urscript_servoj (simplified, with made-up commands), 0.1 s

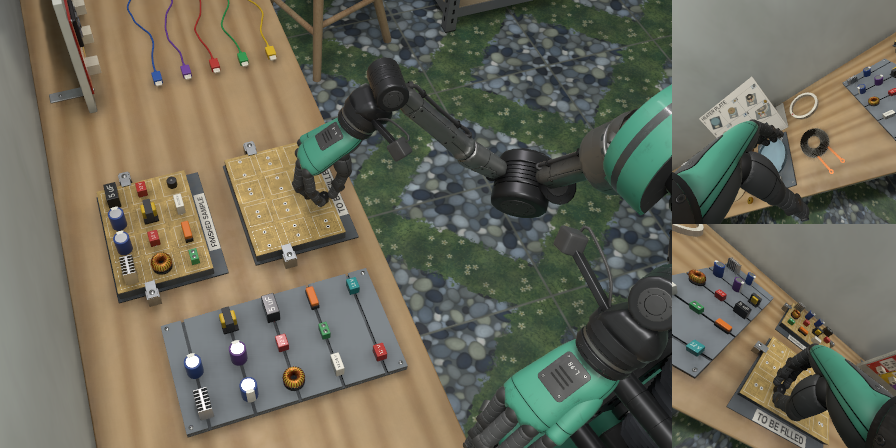R joints 23 30 38 114 34 -103 -10, 452 -500 74, 0 1 -100, 98 -18 -1, 8, tips 15 33 124, 24 54 125, 6 58 125, -10 42 56, -22 41 51. L joints 123 28 -77 107 77 -98 76, 491 10 278, 0 0 -100, -100 0 0, 96, tips 15 12 123, 21 -106 124, 4 -106 125, -13 -107 122, -28 -104 102. Torso joints 169. Base. Camera 832 210 1104, -29 -51 -81, -87 49 1
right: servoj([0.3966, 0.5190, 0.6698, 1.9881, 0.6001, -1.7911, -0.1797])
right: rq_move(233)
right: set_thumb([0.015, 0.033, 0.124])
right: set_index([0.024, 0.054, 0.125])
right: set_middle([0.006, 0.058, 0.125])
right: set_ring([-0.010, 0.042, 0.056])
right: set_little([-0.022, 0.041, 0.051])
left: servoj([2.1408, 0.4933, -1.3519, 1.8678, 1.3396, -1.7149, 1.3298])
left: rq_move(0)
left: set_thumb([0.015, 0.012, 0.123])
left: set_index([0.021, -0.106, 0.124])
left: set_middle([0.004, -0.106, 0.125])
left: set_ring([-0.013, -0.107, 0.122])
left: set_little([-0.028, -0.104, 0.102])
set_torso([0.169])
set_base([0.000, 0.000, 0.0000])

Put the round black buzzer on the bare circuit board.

right: servoj([0.4013, 0.5872, 0.7567, 1.8432, 0.6414, -1.7435, -0.2954])
right: rq_move(255)
right: set_thumb([0.016, 0.043, 0.121])
right: set_index([0.023, 0.050, 0.123])
right: set_middle([0.006, 0.053, 0.123])
right: set_ring([-0.011, 0.042, 0.056])
right: set_little([-0.021, 0.042, 0.051])
left: servoj([2.1398, 0.4930, -1.3531, 1.8672, 1.3389, -1.7146, 1.3293])
